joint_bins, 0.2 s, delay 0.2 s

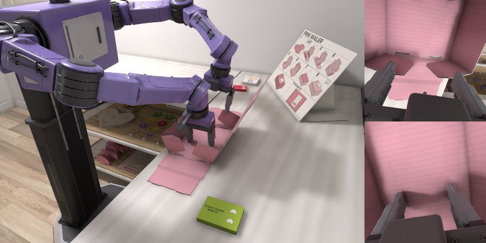R joints 83 21 75 81 -69 -72 -4, 525 -15 817, 3 20 -98, 99 -11 0, 69. L joints 96 25 70 79 -47 -96 -18, 536 115 894, -13 2 -99, -98 13 13, 93. Torso joints 754. Base. Camera 736 -750 1336, -31 81 -50, 94 34 -3

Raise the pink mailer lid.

128 128 128 128 128 128 128 189 128 131 129 131 118 136 127 184 128 128 128 128
